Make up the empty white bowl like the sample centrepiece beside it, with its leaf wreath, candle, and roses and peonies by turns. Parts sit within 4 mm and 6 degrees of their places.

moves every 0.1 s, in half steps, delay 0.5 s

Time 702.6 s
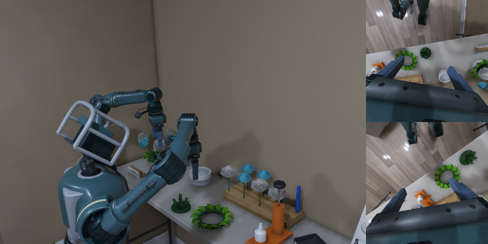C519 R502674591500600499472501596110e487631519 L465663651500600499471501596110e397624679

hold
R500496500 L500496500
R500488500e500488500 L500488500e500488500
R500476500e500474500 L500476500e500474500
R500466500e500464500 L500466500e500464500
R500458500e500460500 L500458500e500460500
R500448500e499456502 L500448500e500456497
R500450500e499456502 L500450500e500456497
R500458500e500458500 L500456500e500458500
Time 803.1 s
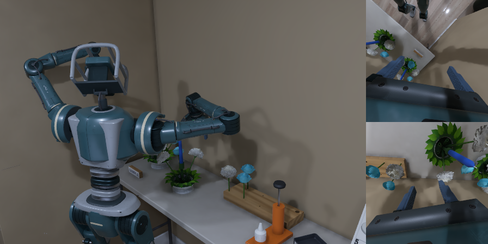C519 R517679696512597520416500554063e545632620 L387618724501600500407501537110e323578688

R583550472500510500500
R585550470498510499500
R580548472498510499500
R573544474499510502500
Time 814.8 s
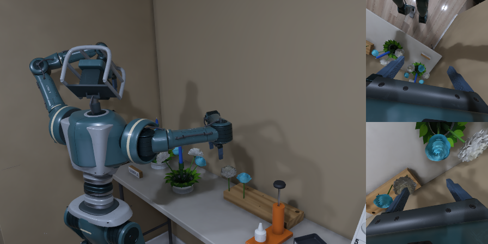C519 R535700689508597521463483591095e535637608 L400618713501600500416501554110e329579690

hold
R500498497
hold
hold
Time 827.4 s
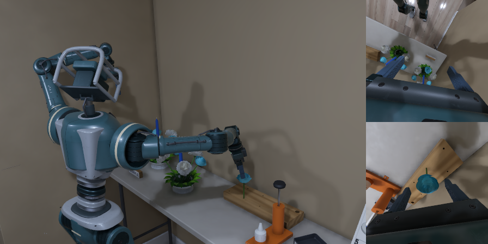C519 R562714660520598500494501600086e529641590 L406618707501600500421501562110e334578691

R503504500500500500497
hold
R500500500500500500497
hold
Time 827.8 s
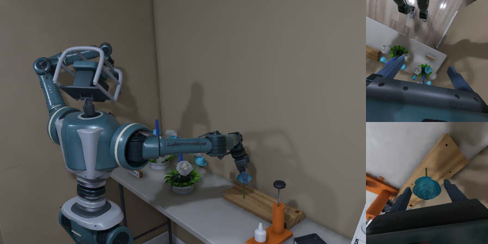C519 R566722660521598499494502600081e528645593 L406618707501600500421501562110e334578691

R500500500500500500497
hold
R500500500500500500497
hold
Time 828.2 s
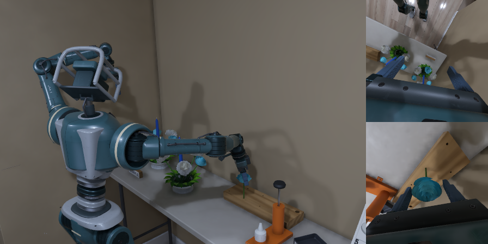C519 R566723660521598500494502600075e528646594 L405618707501600500421501562110e334578691

R500500500500500500497
hold
R500500500500500500497
hold
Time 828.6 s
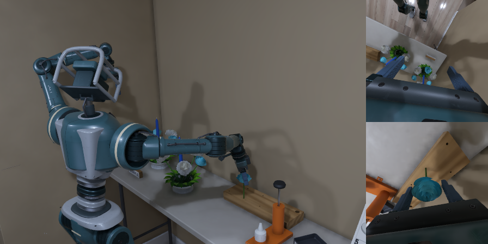C519 R566723660521598500494501600069e528646594 L406618707501600500421501562110e334578691

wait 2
R500480500
R500460500
R499444502
R497440500
R489438501
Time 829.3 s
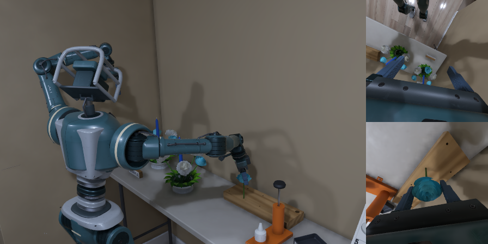C519 R566723660521598500494501600065e528646594 L406618707501600500421501562110e334578691

R479444500498498499500
R470462501
R467480501
R479492500500498500500
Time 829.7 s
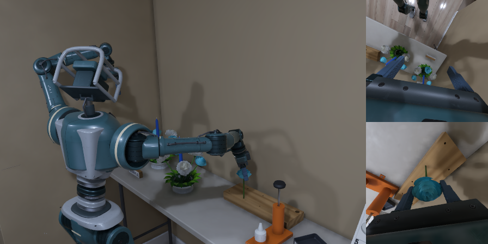C519 R566714660521598500494501600065e528641592 L405618707501600500421501562110e334578691

hold
R500502500
hold
hold
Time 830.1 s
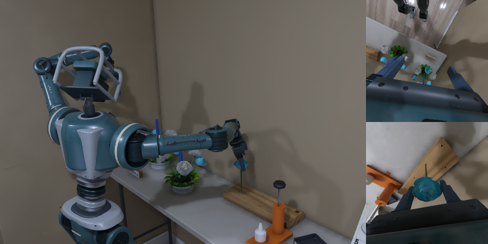C519 R562704660522598500493502600065e529637589 L405618707501600500421501562110e334578691

hold
R480498501
R456498501498498499500e500488494
R432498502498496496500
R412498500500494494500
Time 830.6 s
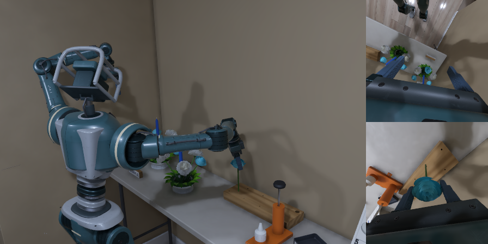C519 R559703660522598500492502600065e529637588 L406618707501600500421501562110e334578691

R402500499500492494500
R398502501498490493500
R397504502499488492500
R395504501501488490500
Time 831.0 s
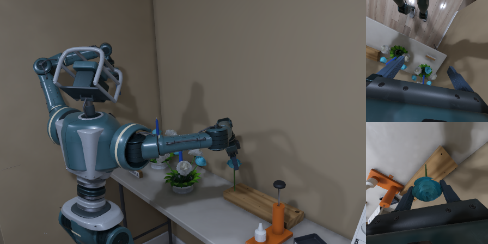C519 R553703660523597499491503600065e529636588 L406618707501600500421501562110e334579691

R397504500502488491500
R398502504502486491500
R398500507502486489500
R397498508503484487500
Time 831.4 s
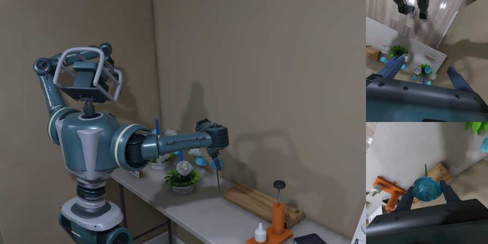C519 R531703660528596501485504599065e529634587 L406618707501600500421501562110e334579690

R397498514505482486500e473494583
R399496518508482485500
R400494529509478484500
R405494539510476482500
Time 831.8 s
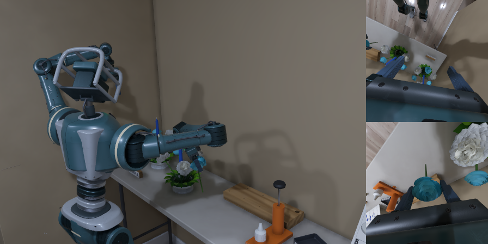C519 R505703661537593507474503596065e527635597 L406618707501600500421501562110e334579690

R416494554513474482500
R429496566513474482500
R445500574515476483500
R460502576515478486500
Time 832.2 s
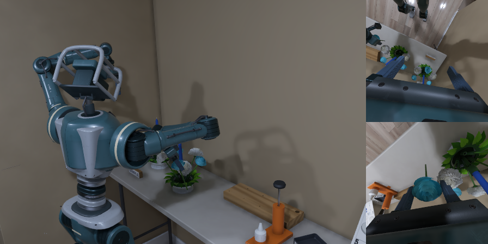C519 R486703664545588516462502593065e522634612 L405618707501600500421501562110e334578691

R474504563512484489500
R489504543507490492500
R497502521
hold
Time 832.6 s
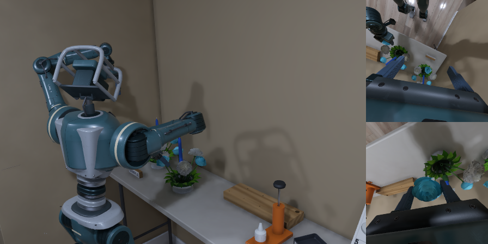C519 R468701677552579533445501584065e508635632 L405618707501600500421501562110e334578691

hold
hold
R500500500
hold
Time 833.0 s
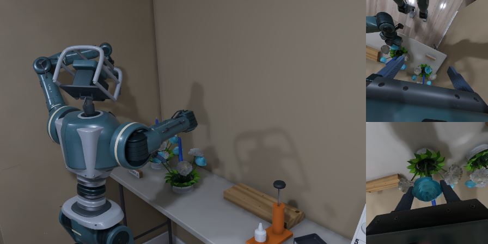C519 R463702689553572544437499577065e499635640 L405618707501600500421501562110e334578691

hold
R505510504501500498500
R510518506
R510520506
R510518506
R512516508
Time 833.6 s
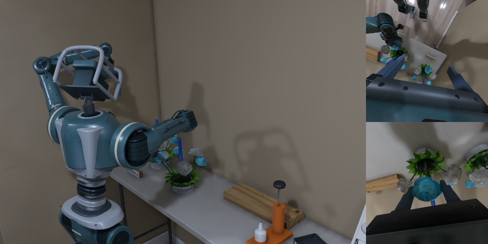C519 R463702689553572544437499577065e499635640 L405618707501600500421501562110e333578691

R513514509
R515512510
R515514510
R514522512
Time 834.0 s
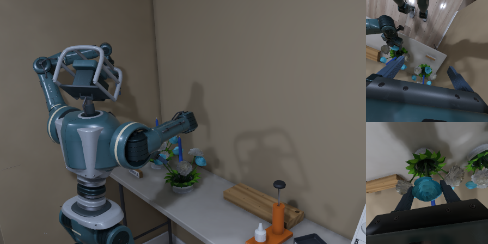C519 R465706690554572545437499577065e499636640 L406618707501600500421501562110e333578691

R512528511
R512532511
R512530511
R508518507
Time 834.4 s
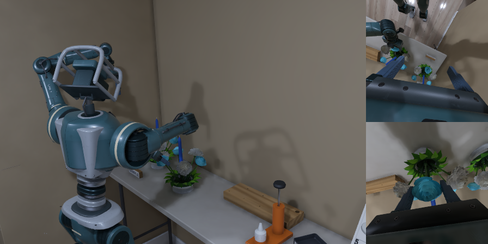C519 R468709693554572545437499578065e500638639 L405618707501600500421501562110e333578691

hold
hold
hold
hold
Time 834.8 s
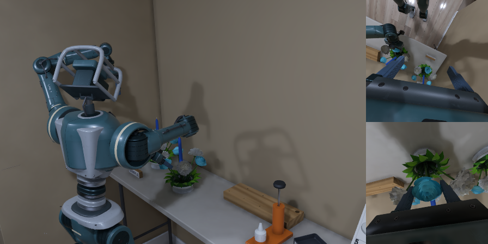C519 R471716695554571545437499577065e500641639 L405618707501600500421501562110e333578691

R503506503500500500515
hold
hold
hold
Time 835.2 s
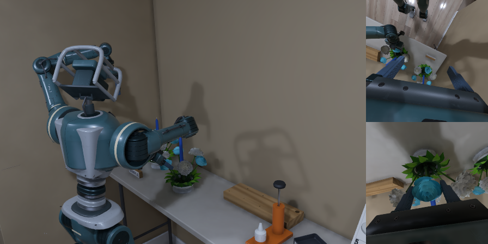C519 R471716695554571545437499577065e500642639 L405618707501600500421501562110e333578691

R495492493
R485480487
R475466480
R466456472
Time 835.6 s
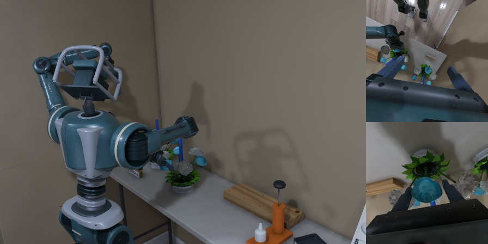C519 R472717696554571545437499577079e500642639 L406618707501600500421501562110e333578691

R474444469
R494432468
R516424469
R534420471
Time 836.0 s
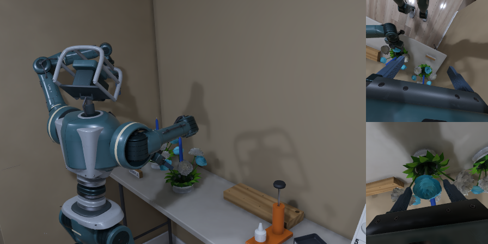C519 R470714694554571545437499577080e500641639 L406618707501600500421501562110e333578691

R537426474
R525436474
R513450479
R506468487
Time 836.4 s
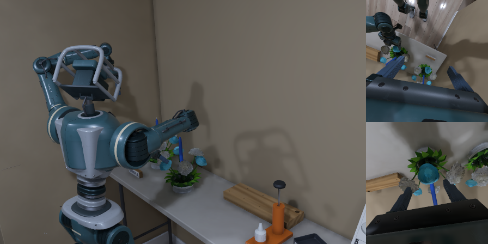C519 R466700687554571545436499577080e501634638 L405618707501600500421501562110e333578691

R505482494
R504490498
R503494500
hold
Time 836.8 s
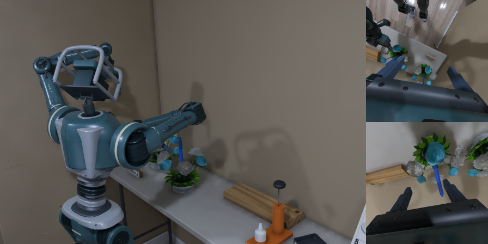C519 R472685681554571545436499577080e509623630 L406618707501600500421501562110e333578691

hold
hold
hold
hold
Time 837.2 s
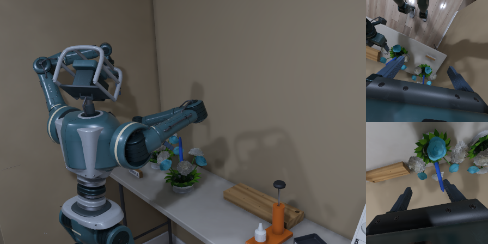C519 R473681680554571545437499577080e510620627 L406618707501600500421501562110e333578691

hold
hold
hold
hold
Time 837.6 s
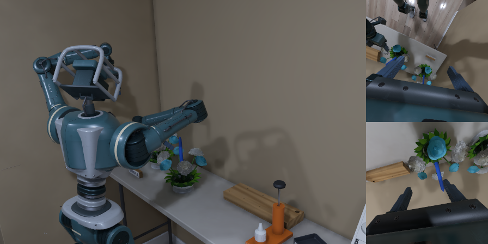C519 R473681680554571545437499577080e510620627 L405618707501600500421501562110e333578691

hold
hold
hold
hold
